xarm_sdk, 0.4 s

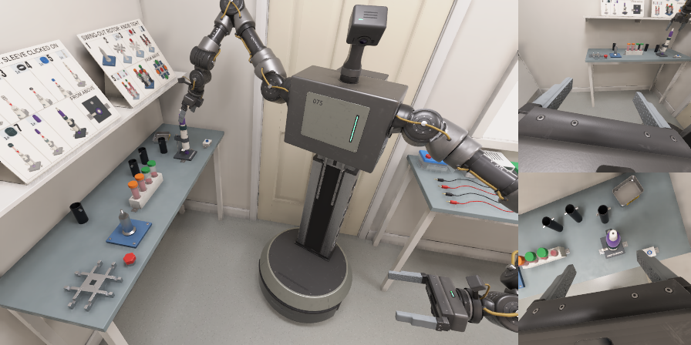R 174 -677 262, 13 -40 -91, -95 -31 0, 110. L 512 350 234, 31 -93 -20, -94 -27 -20, 110. Base. Camera 972 235 828, -67 -42 -61, -55 83 4
right.set_servo_cartesian([174.1, -677.3, 261.9, -180.0, -25.1, -71.9])
right.set_gripper_position(850)
left.set_servo_cartesian([511.7, 349.7, 233.9, -134.3, -73.4, -118.5])
left.set_gripper_position(850)
base.move(0.0, 0.0, 0.0)

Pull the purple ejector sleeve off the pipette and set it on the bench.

right.set_servo_cartesian([173.2, -676.6, 257.3, -180.0, -25.1, -71.9])
left.set_servo_cartesian([511.0, 350.2, 229.9, -134.2, -73.4, -118.6])
